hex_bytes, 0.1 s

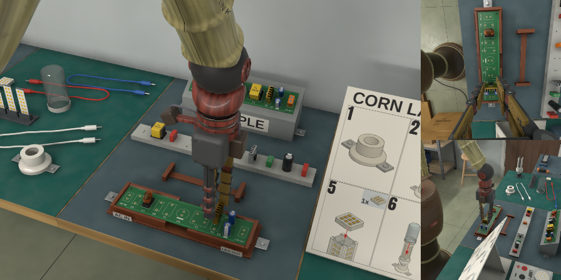R 19 585 549, 0 100 0, 35 0 94, 29. Camera 1520, 1 63 78, 100 -2 0

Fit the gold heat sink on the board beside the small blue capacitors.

8007FC80D800800800CF8
